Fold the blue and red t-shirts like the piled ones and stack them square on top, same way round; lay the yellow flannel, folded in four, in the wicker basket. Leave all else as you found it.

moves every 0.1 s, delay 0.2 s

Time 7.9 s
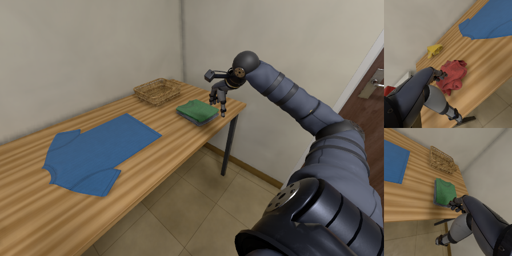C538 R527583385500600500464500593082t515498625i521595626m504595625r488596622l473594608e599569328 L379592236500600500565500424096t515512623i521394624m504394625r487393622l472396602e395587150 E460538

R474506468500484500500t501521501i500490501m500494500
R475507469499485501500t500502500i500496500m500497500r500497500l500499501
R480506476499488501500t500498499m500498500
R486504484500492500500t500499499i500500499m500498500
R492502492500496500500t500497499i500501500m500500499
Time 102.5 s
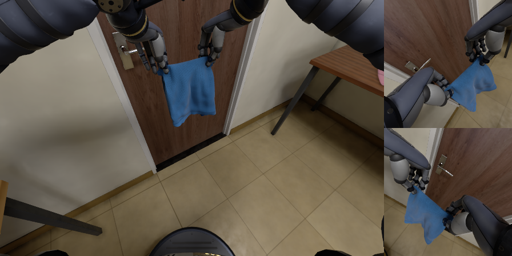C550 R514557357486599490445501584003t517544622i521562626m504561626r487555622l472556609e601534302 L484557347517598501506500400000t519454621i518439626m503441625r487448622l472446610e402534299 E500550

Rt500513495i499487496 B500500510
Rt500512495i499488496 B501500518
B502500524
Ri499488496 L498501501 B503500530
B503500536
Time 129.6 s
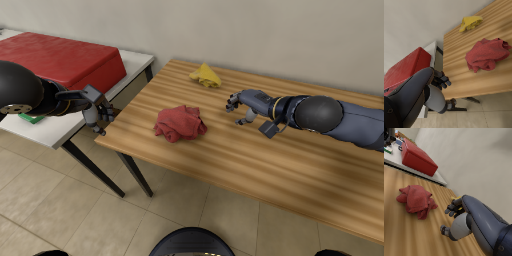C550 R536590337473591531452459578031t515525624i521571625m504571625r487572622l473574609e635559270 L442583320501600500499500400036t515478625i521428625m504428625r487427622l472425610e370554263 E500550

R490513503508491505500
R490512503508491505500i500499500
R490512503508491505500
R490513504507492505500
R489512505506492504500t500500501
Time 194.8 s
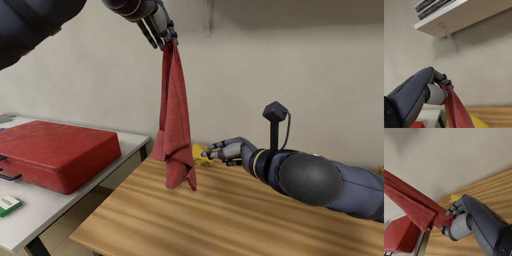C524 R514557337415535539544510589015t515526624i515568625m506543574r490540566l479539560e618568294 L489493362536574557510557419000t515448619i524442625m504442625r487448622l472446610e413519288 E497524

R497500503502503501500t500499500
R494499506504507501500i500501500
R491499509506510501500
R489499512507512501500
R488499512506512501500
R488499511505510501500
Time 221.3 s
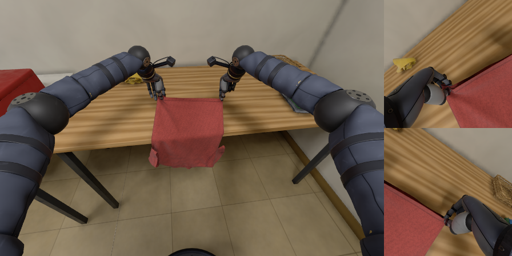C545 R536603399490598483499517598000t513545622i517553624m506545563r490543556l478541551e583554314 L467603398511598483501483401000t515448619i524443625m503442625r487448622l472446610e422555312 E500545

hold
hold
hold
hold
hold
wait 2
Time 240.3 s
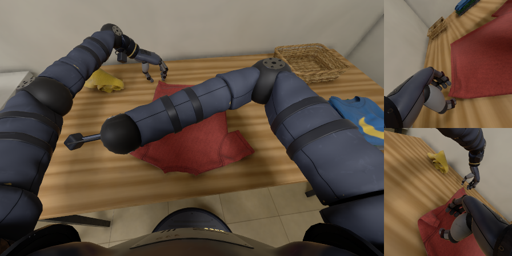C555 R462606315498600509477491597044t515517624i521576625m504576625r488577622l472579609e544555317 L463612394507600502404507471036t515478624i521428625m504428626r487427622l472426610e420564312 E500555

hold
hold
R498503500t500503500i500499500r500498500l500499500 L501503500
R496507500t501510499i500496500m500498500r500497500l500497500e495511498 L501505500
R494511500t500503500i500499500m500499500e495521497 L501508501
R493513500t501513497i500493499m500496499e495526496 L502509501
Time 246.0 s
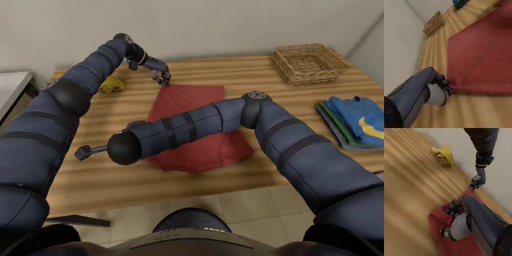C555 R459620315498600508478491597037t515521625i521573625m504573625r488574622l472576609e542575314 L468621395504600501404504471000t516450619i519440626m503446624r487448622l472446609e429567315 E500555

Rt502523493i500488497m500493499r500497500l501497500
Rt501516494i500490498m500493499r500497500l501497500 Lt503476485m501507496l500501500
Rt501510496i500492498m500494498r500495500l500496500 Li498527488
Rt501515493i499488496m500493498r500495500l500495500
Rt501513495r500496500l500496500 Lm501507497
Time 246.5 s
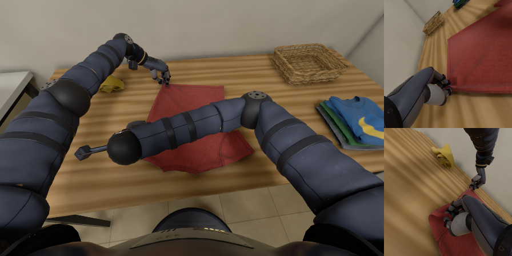C555 R459620315498600508478491597000t517547618i521560623m504564624r488566622l473568609e542575314 L468621395504600501404504471000t517449619i521440626m503448623r487449622l472447609e429567315 E500555

Rt502519490i499484494m500494498r500497500l500496500 Lr500501500
Rt503520489i500482494m500493499r500497500l500497500
Rt503521488i500481493m501493498 Lt502475485m501506497
Rt503521488i499480492m501494498r500497500l500498500
Rt503521488i498479492m501494498r500497500l500497500
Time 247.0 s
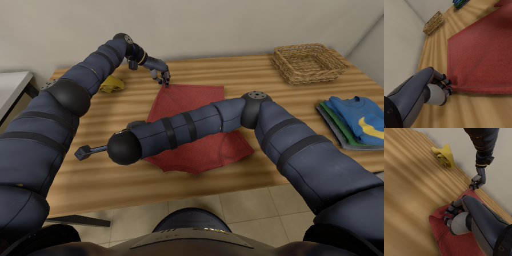C555 R458620315498600508478491597000t517550618i522561624m504558623r488560622l472561609e542575314 L468621395504600501404504471000t519449619i523440626m504450623r487450622l472448609e429567315 E500555

Ll500501500
Rt503522487i497478491m500493498r500498500l500498500 Lm501507496
Rm500492497r500498500l500498500 Lt502475484
Rt503522486i496478490r500498500l500498500 Li496528488
Rt504522486
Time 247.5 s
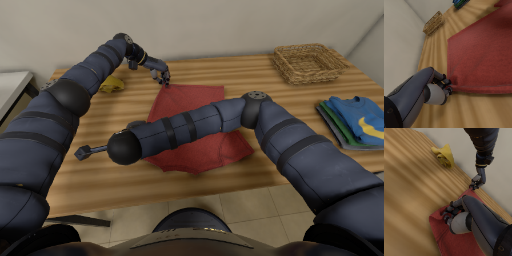C555 R459620315498600508478491597000t516551618i522560625m504557623r488556622l472558609e542575314 L468621395504600501404504471000t519449620i524440626m504449623r487450622l472449609e429567315 E500555

hold
Lr500501500
hold
hold
hold
R500501502
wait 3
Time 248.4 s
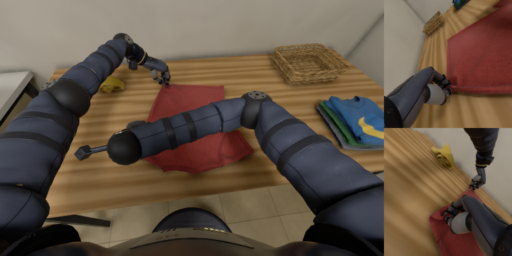C555 R458620316498600509478491597000t515551618i520560625m504557623r488554622l472556609e542575314 L468621395504600501404504471000t518449620i522440627m505450623r487451622l472449609e429567315 E500555

R500493501 L499502501
R501485501 L500500501500500501500
R502477501499501499500 L502496501500501502500
R502473502 L503493500
R504473502499501499500e500478505 L505491500500501501500
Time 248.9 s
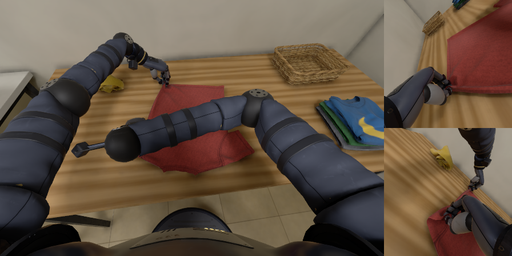C555 R459615316498600508478492597000t515551618i520560625m504557623r488554622l472556609e542573314 L468620395503600501404503472000t518449620i521440627m505450623r487451622l472449609e429567314 E500555

R506474501499502499500e501470506 L505490500500501501500
R510474501499502499500e507464507 L508490500500502501500
R515475501498502500500e511459506 L510491499
R521477501498502500500 L512491499500502501500
R525479501498502499500e522461503 L513491499
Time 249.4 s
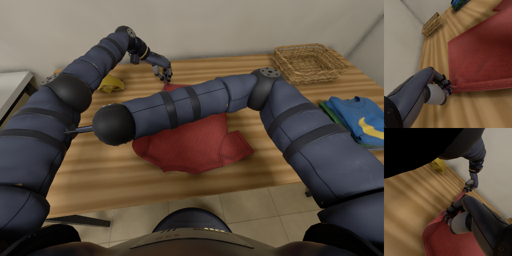C555 R462601316499600506481494598000t515551618i520560625m504557623r488554622l472556609e543561317 L471616395501600500403501474000t517449620i521440627m505450623r487451622l472449609e431564315 E500555

R526485501498503499500e523467502 L513493499500501501500
R526491500499503500500e523484501 L512496498500502501500
R525498499498502501500 L511499499
R526500500498502502500 L510500500499501501500
R527504499498503502500 L510500500499501502500
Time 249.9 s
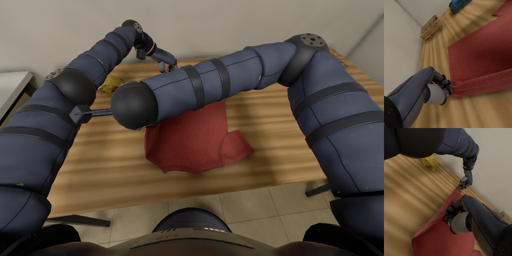C555 R476593317499600504485496599000t515551618i520560625m504557623r488554622l472556609e554545319 L478612395499600500403499477000t517449620i521440627m505450623r487451622l472449609e435562316 E500555

R527507499498503502500 L510501499500502502500
R528511499498503503500 L509502499500502502500
R528513499498502503500 L508503499500501502500
R523513499499502503500 L507502500
R516511499499501502500 L505502500500500501500
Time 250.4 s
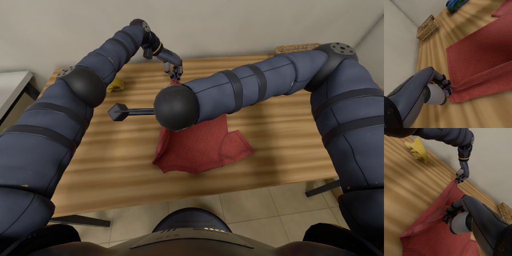C555 R490596316494600500490499600000t515551618i520560625m504557623r488554622l472556609e570548318 L483613394496600499402496480000t517449620i521440627m505450623r487451622l472449609e441561317 E500555

R508506499
hold
hold
hold
hold
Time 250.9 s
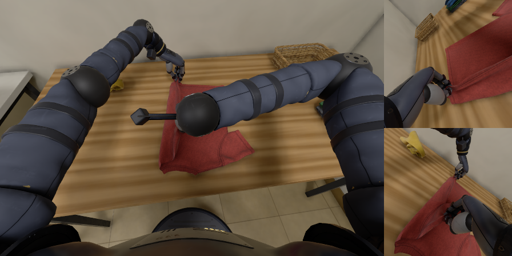C555 R496600316492600499491500600000t515551618i520560625m504557623r488554622l472556609e579552317 L484613394495600499402495480000t517449620i521440627m505450623r487451622l472449609e443560317 E500555

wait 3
R503503500500501501500 L501501499499501501500
R506507499e506502498 L502502499
R510512499500501501500e510503497 L505503500
R513515499500502501500 L504504500
R514516499500502502500 L504505499500501501500
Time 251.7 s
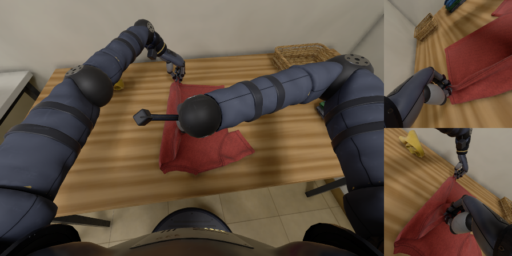C555 R497601316491600499492500600000t515551618i520560625m504557623r488554622l472556609e580553316 L485614394494600499402494480000t517449620i521440627m505450623r487451622l472449609e446560317 E500555

R514516498500502502500 L504504499
R514516498 L505504499500501501500
R514516498500501501500 L505504499
R513516499500502502500 L505503500500500501500
R513516499500502502500 L504503500499500501500e522495498
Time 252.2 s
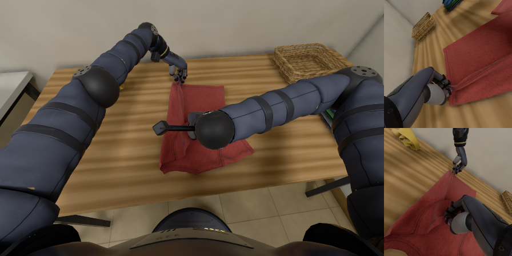C555 R504610315489599499495500600000t515551618i520560625m504557623r488554622l472556609e588558314 L487616394493600499402493481000t517449620i521440627m505450623r487451622l472449609e450561317 E500555

R511512499 L504503499e519496499
R508508499500501501500 L502502499500501501500e507499499
L500501499e500500500
R500502500 Le499500500
hold
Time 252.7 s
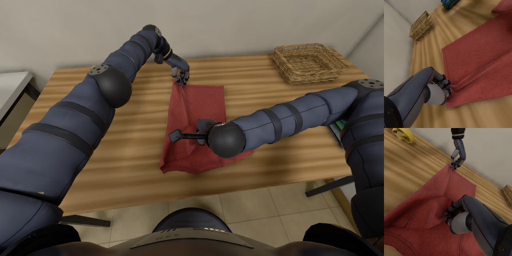C555 R510617315486599500498500600000t515551618i520560625m504557623r488554622l472556609e595563310 L488618394491600498402491482000t517449620i521440627m505450623r487451622l472449609e456560317 E500555

hold
hold
hold
Rt504517491i500480493m501494498 Lt502477487i498526489m500506498r500499500
Rt503513494i500483494m501495499 Lt500491496i499518494m500501500r500496500l500497500
Rt502511495i499484494m500496498 Lt498510503i499505498m500493502r500490500l500491500
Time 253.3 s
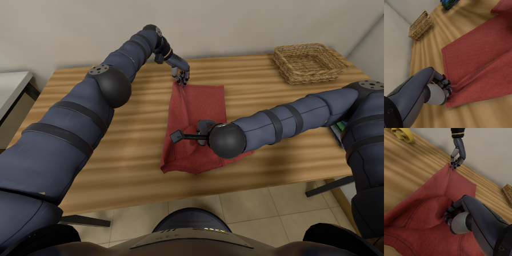C555 R510618315486599500498500600000t515551618i520560625m504557623r488554622l472556609e596563310 L489618394491600498402491482000t517449620i521439627m505450623r487451622l472449609e456560317 E500555

R500499500t500499500i497491497m500499499r499503500l500503500 Lt497517504i498501498m500491501r500489500l500492500
Rt499487504i498499499m500503500r500507500l500507500 Lt497519505m500490502r500493500l499493500
Rt499482505i499501500m500504501r500507500l500507500 Lt497516503m500493501l501496500
Rt500482505i499502500m500505501 Lt499504501m500498500l501497500
Rt500490502i500503500m500503501 Lt500499500m500501500
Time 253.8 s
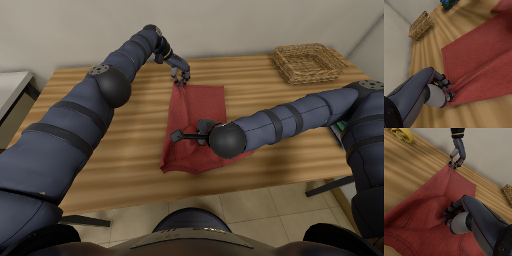C555 R510617315486599500498500600000t515547620i521560626m504558624r487557622l472559609e596563310 L489618394491600498402491482008t516464624i521441625m504441625r487440622l472440609e456560317 E500555

Rt500494501i500505500m500504501r500504500l500504500 Lt501500500i500497501m500499500r500496500l500496500
Rt500497500i500504500m500503500 L500499500i500497500
hold
hold
R501499499t500498500i500502500m500503500r500503500l500503500 L502499501500499499500t500503499i500497500m500497499r500497500l500497500e492500500
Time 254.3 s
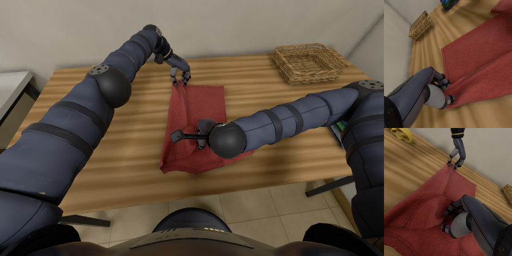C555 R510617315486599500498500600020t515529625i521564625m504564626r488564622l472566609e596563310 L489618394491600498402491482016t515469625i521438626m504438625r487437622l473435609e456560317 E500555

R502497499500500499500t500498500 L506498501501497497500m500497500e477503502
R505495500500499498500t500496500i500504500m500504500r500504500l501504500 L508498499501496495500t500505500i500495500m500495500r500496500l500496500e467504501
R507492500500499497500 L511495499502495493500t500503500l500497500
R510489500500499496500t500496500i500503500m500503500r500503500l500503500 L509492496501494495500t500504500i500495500m500495500r500496500l500496500
R513484502500497496500t500498500i500502500 L505485494501495497500i500497500m500497500
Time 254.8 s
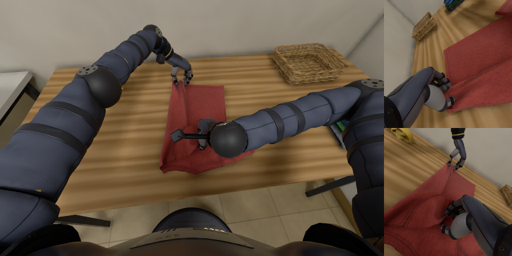C555 R511616315487599500497500600026t515526625i521567625m504568625r488568622l472570609e596562309 L491617394495600499402495479024t515473624i521434625m504434625r487433622l472431609e449560317 E500555

R517479505500494496500t500498500i500503500m500502500r500503500l500503500 L499478491501496499500t500504500i500497500m500496500r500496500l500496500
R521475508500492496500t500498500i500502500 L497472487500496499500m500498500
R523475511500490497500m500502500 L497471483500496499500i500498500m500498500
R525480512501489498500m500501500 L496476482500497500500
R526485514501489498500e533485471 L495481482
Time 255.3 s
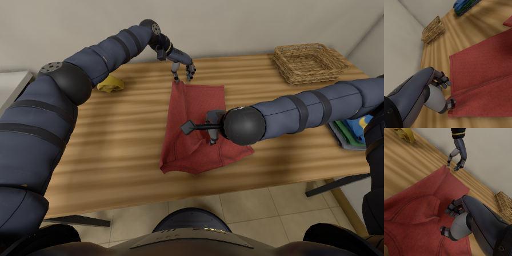C555 R520607317494600499489500599034t515523625i521572625m504571625r488572622l473574609e605554305 L493608390500600500405500470034t515478624i521429625m504428625r487428622l472426609e432557316 E500555

R527489515501489499500e531490468 L493486481499499500500
R527491517501489499500 L489489479499498500500
R528492519501489499500 L486491478
R529491522501488500500 L483489478500499500500
R531493523501487500500 L480491477
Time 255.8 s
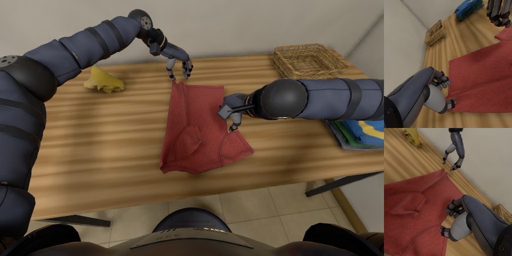C555 R533599325498600500469499595036t515522625i521572625m504572625r488573622l473574609e623548290 L490599380500600500406500466036t515478624i521428625m504428625r487427622l472425609e417552312 E500555

R532494526501487499500 L477492475500499500500
R533495528501486499500 L474492474e467492479
R534495530502485500500 L471493473499499500500e468491477
R536496531502485500500e505501489 L470495471
R537497533501484500500 L468496469499499500500
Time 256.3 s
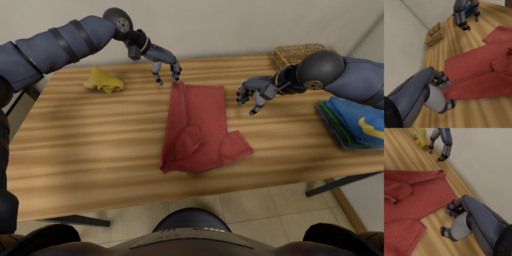C555 R550596338498600501447499585036t515522625i521572625m504572625r488573622l473575609e633548275 L479594367500600501407500464036t515478624i521428625m504428625r487427622l472425609e400549303 E500555

R538497536501484500500 L465495469
R533500532501485500500 L467498472
R525499525501488500500 L475499479
R516500515501492500500 L485500487
R508500506 L494500494
